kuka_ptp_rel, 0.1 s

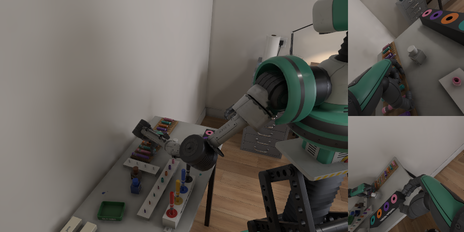R joints 32 14 -44 71 84 -47 31, 472 106 104, -42 86 -30, 87 29 -40, 26, tips 15 27 124, 24 67 125, 6 68 125, -10 40 67, -21 39 60. L joints 0 47 9 69 85 -63 -72, 410 493 16, 2 -2 -100, -79 62 -3, 31, tips 16 -15 108, 16 -78 108, 6 -43 74, -10 -40 66, -21 -39 60. Torso joints 323. Base. Camera -564 687 840, 81 -23 -54, -27 -96 0

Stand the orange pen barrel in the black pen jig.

R: PTP_REL {A1 0.03, A2 -0.03, A3 0.00, A4 -0.07, A5 0.01, A6 -0.01, A7 -0.02}
L: PTP_REL {A1 2.13, A2 -0.11, A3 -0.79, A4 -2.54, A5 -0.02, A6 -0.48, A7 -1.27}
